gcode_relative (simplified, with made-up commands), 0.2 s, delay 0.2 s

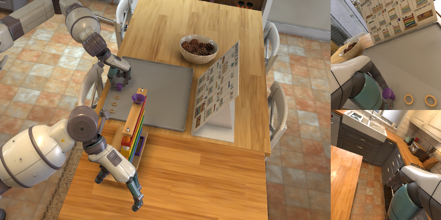R 777 -553 288, 0 0 -100, 87 -50 0, 119, tips 21 -14 152, 30 130 154, 6 130 155. L 703 260 46, 0 0 -100, -91 -41 0, 11, tips 22 -36 153, 24 -80 154, 9 -54 81. Base. Camera 816 -1384 1345, 6 75 -65, 99 3 12

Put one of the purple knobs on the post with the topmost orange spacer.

T2 G91 G1 X-2.7 Y-35.4 Z25.6 A0.0 B-0.2 C-2.9 S0.0
T2 M100 (middle) 0.0 -1.1 -1.4
